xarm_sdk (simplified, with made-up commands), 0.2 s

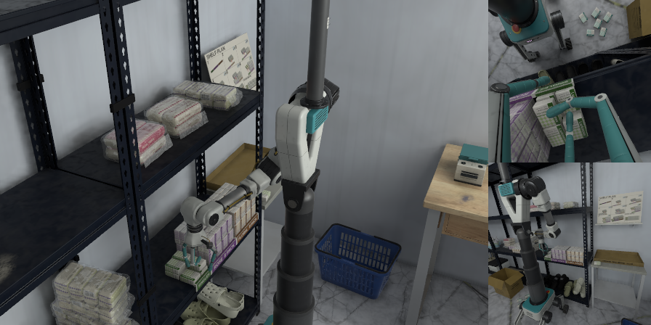R 352 145 747, 1 0 -100, 73 68 1, 78, tips 0 -49 199, -31 -18 157, -45 26 199. Base. Camera -550 1459 2117, 41 -77 -49, -88 -47 0
arm.set_servo_cartesian([352.0, 145.2, 747.1, 179.6, 0.2, 132.9])
arm.set_gripper_position(380)
arm.move_thumb(0.0, -49.2, 199.3)
arm.move_index(-31.0, -17.5, 157.1)
arm.move_middle(-44.6, 25.9, 199.2)
base.move(0.0, 0.0, 0.0)

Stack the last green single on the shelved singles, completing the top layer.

arm.set_servo_cartesian([279.3, 111.4, 744.5, 180.0, -0.1, 145.9])
arm.set_gripper_position(378)
arm.move_index(-31.0, -17.5, 157.0)
arm.move_middle(-44.3, 25.7, 199.2)
base.move(-0.1, 0.1, 0.0)
